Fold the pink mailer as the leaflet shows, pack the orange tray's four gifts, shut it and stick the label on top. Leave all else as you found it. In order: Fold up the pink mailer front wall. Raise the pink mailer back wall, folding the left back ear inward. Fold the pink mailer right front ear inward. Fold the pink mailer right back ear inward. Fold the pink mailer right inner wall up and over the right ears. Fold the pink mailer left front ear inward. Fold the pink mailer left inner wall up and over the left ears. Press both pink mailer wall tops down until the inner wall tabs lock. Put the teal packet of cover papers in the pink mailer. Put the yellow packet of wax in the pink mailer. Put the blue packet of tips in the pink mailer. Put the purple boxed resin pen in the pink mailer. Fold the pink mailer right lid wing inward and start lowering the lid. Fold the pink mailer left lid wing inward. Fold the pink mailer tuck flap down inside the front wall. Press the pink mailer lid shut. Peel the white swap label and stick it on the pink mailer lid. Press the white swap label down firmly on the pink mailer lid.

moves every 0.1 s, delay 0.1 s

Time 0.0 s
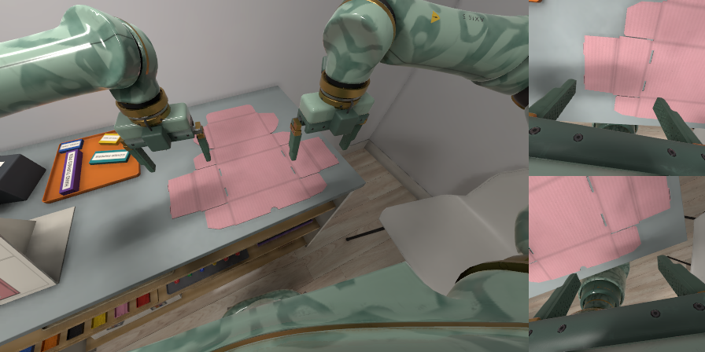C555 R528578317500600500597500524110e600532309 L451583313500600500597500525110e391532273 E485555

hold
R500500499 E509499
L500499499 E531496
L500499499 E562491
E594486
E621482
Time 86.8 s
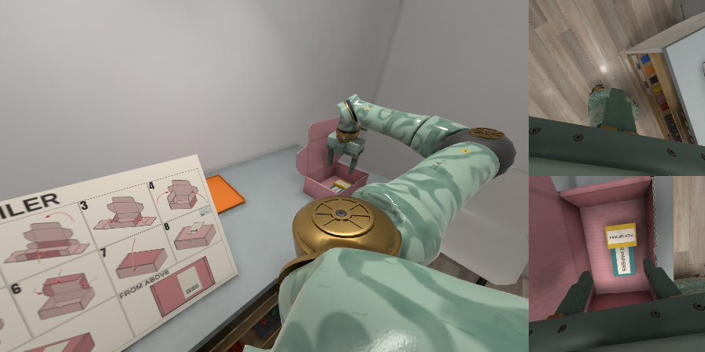C530 R565583397509598517573506432072e589535321 L417574191483598505503495600000e429533117 E427531

R453495473501485507500e506509491
R452496475501486507500e504512496
R452498479501486506500e500511503
R451499483501486505500e496509510
R449501489501487504500e491508518
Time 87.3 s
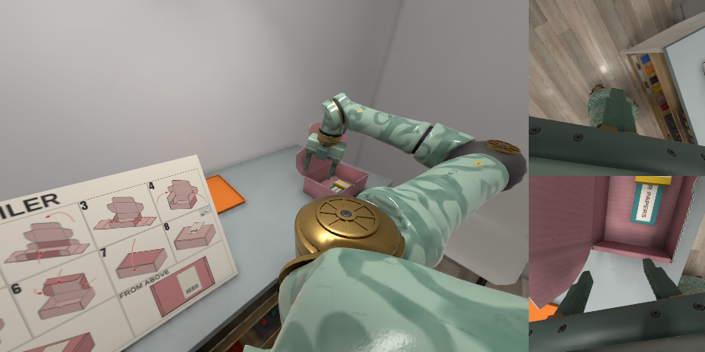C530 R541582386494598520586515451072e590539319 L417574191483598505503495600000e429533117 E427531

R449502495501487503500e487507524
R449504500502488502500e482506529
R448505503503488501500e478504532
R448505504502489501500e473503534
R448505504502489501500e471503533
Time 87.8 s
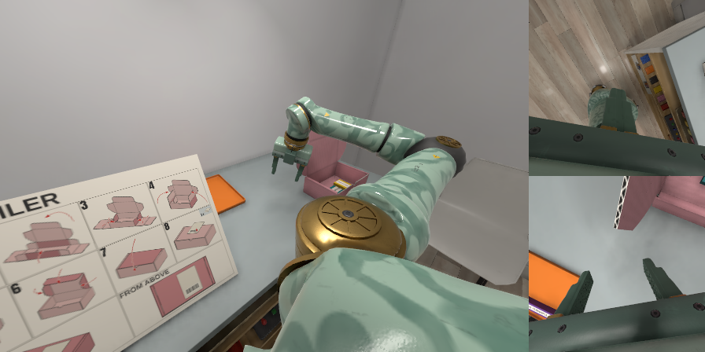C530 R510584385486597521595519475072e579542336 L417574190483598505503495600000e429533117 E427531

R448505505503488500500e470504531
R448505505503488500500
R448506505503488500500
R448506506504488500500
R449505506505488500500
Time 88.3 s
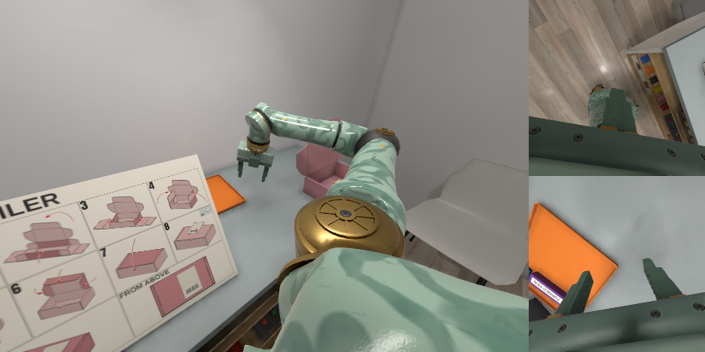C530 R481587387482596523598519499072e559543353 L417574190483598505503495600000e429533117 E427531

R449505505505488499500
R449506506506487498500
R448507507506487498500
R449507507506487498500
R449507507507486498500
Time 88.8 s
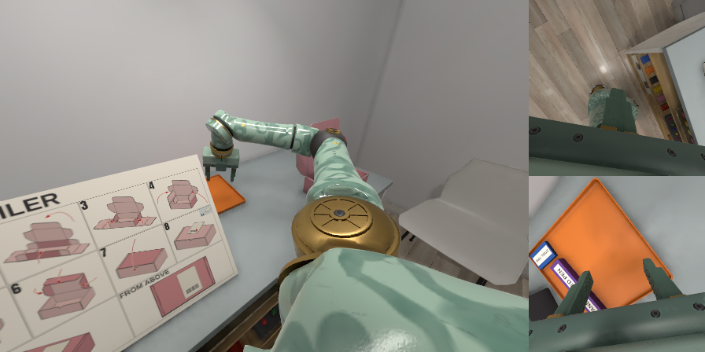C530 R452591390480594527596514524072e534547362 L417574190483598505503495600000e429533117 E427531

R449507507507486498500e454507505
R449506506507487498500
R449505507507487498500
R449507507507486498500
R448507507507486498500
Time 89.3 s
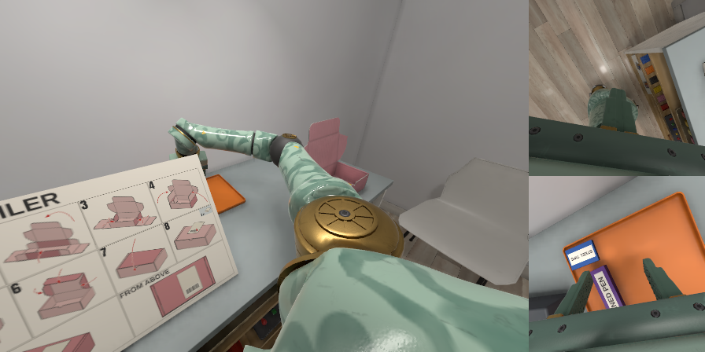C530 R423595393476592533587505550072e507551362 L418574190483598505503495600000e429533117 E427531

R452506506506488498500
R471503504504492499500
hold
hold
R502499502
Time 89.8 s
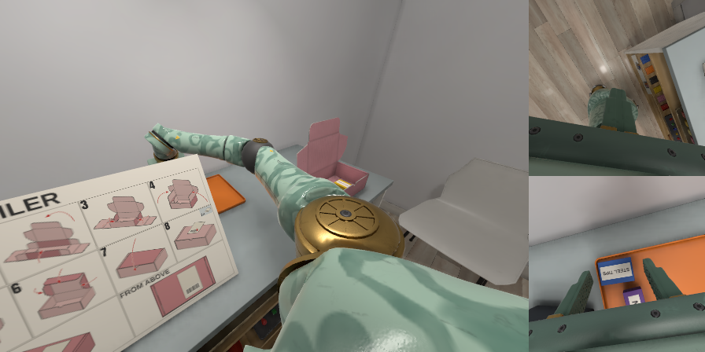C530 R410597395474590535580500560072e494552358 L417574190483598505503495600000e429533117 E427531

hold
R500500500
R500505499
R499510498500501501487
R498512498
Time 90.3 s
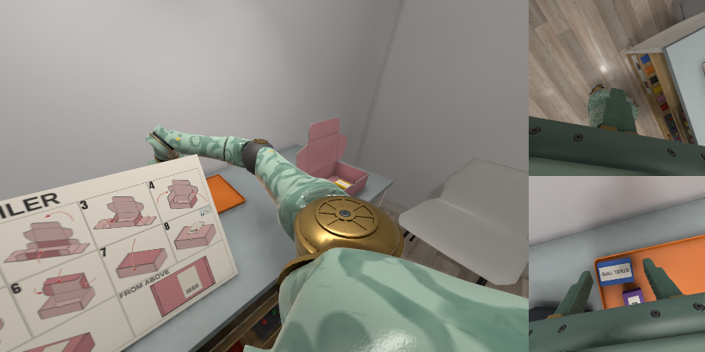C530 R409600395474590535580500560059e494553358 L418574190484599505503495600000e429533117 E427531

R498512498500501500471
R499511498
R499511499500501500470
R500509499
R500507500
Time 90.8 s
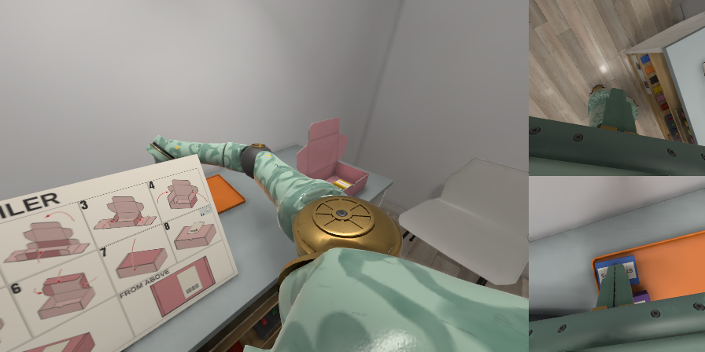C530 R409606394474590535581500558000e493556358 L418574190484599505503495600000e429533117 E427531

R500504500
hold
hold
R504503503
R508502506
R511502507
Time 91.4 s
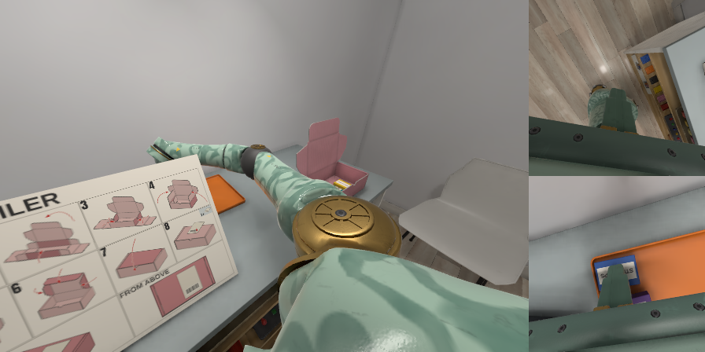C530 R409606395474590535581501558000e495556358 L418574191484599505503495600000e429533117 E427531

R511502507 L501499500
R510502507
R509500507
R507495505
R503490502
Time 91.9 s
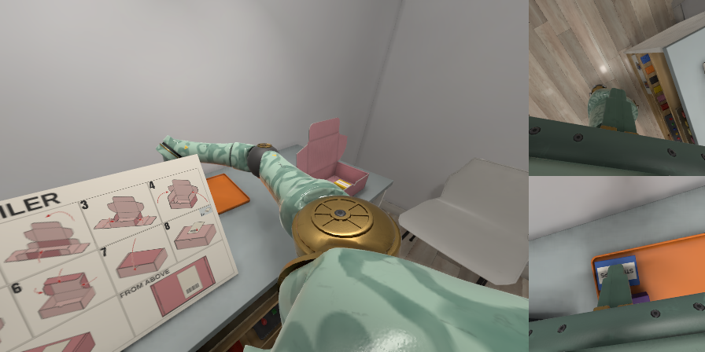C530 R414606398474590535581501558000e499555359 L418574190484599505503495600000e429533117 E427531

R500487500
R499487499501500500540
R499488499501500500540
R500489499500500500540
R500493499499500500538
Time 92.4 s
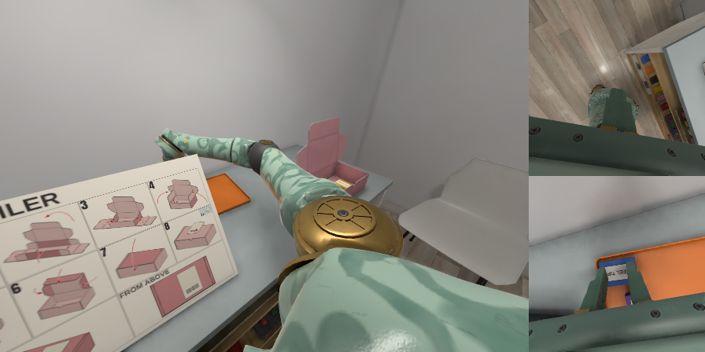C530 R414600398474590536581500558052e498553359 L418574190484598505503495600000e429533117 E427531

hold
hold
hold
hold
R501503499
R501507500500502500486
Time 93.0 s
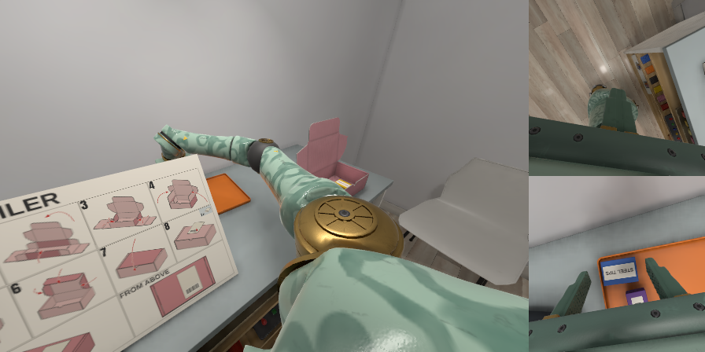C530 R414599398474590535581501558078e498552359 L418574190484599505503495600000e429533117 E427531

R501509500
R500509500501502500460
R501508500501502500500
R501508500500502500475
R501507500
